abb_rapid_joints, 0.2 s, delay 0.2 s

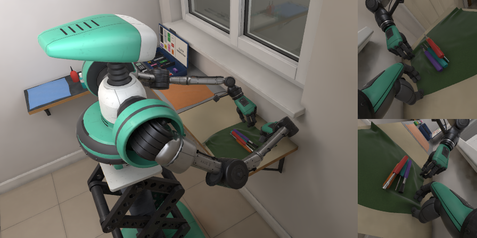R joints 45 18 -32 61 68 -70 -77, 585 -113 15, 17 2 -99, 10 99 4, 23, tips 15 31 123, 23 68 125, 6 68 124, -10 40 64, -21 39 57. L joints 55 20 -56 59 82 -57 -69, 584 48 15, 16 -3 -99, -10 99 -4, 25, tips 15 -29 123, 23 -68 124, 6 -68 124, -10 -40 63, -21 -39 57. Torso joints 276. Base. Camera -101 -771 956, 29 71 -65, 88 -45 -10
T_ROB_R: MoveAbsJ [45.3,18.4,-31.6,60.6,67.7,-69.5,-77.2], vmax, fine, tool0;
T_ROB_R: g_MoveTo 22.6;
T_ROB_R: Set_thumb [15.3,30.8,122.6];
T_ROB_R: Set_index [23.0,68.3,124.7];
T_ROB_R: Set_middle [6.4,68.5,124.0];
T_ROB_R: Set_ring [-9.5,40.4,63.9];
T_ROB_R: Set_little [-20.8,39.1,57.3];
T_ROB_L: MoveAbsJ [55.4,20.1,-56.3,58.7,82.2,-57.0,-68.9], vmax, fine, tool0;
T_ROB_L: g_MoveTo 24.7;
T_ROB_L: Set_thumb [15.4,-28.5,122.7];
T_ROB_L: Set_index [23.2,-67.9,124.0];
T_ROB_L: Set_middle [6.0,-68.4,123.9];
T_ROB_L: Set_ring [-9.7,-40.2,63.4];
T_ROB_L: Set_little [-21.1,-39.1,57.3];
Set_torso [276.0];
Set_base [0.0,0.0,0.0];

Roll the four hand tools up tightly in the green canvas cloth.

T_ROB_R: MoveAbsJ [45.7,17.4,-32.0,59.8,67.2,-69.0,-76.9], vmax, fine, tool0;
T_ROB_R: g_MoveTo 3.7;
T_ROB_R: Set_thumb [16.6,42.6,119.9];
T_ROB_R: Set_index [23.0,60.2,123.3];
T_ROB_R: Set_middle [6.4,61.5,122.8];
T_ROB_R: Set_ring [-9.5,40.3,59.6];
T_ROB_R: Set_little [-20.7,39.0,54.6];
T_ROB_L: MoveAbsJ [55.7,18.8,-56.4,57.7,81.7,-56.5,-68.6], vmax, fine, tool0;
T_ROB_L: g_MoveTo 13.2;
T_ROB_L: Set_thumb [15.9,-34.8,122.4];
T_ROB_L: Set_index [22.9,-63.3,123.9];
T_ROB_L: Set_middle [6.0,-64.7,123.3];
T_ROB_L: Set_ring [-9.7,-40.3,58.6];
T_ROB_L: Set_little [-20.9,-39.7,53.7];
Set_base [0.0,0.1,0.0];
